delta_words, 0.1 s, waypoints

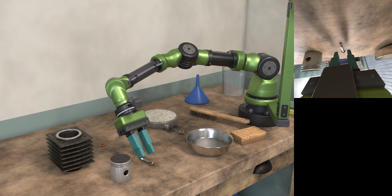R -13 473 938, 42 79 -45, 73 0 68, 28. Camera 509, -1 31 95, 100 2 0

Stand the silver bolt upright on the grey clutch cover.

R right 2 down 11 near 2 ccw 1 open 1
